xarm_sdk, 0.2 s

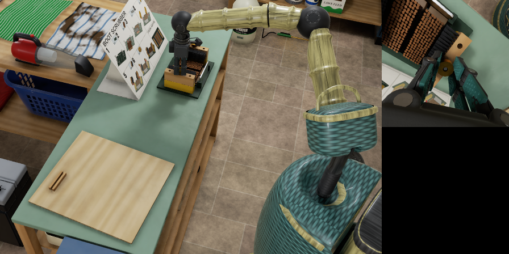R 835 -277 125, 0 0 -100, -65 76 0, 25. Camera -99 867 1417, 40 -53 -75, -76 -64 5
arm.set_servo_cartesian([834.5, -276.6, 124.8, 179.9, 0.1, -139.4])
arm.set_gripper_position(188)

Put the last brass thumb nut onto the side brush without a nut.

arm.set_servo_cartesian([834.7, -278.1, 122.4, 179.9, -0.6, -147.9])
arm.set_gripper_position(6)
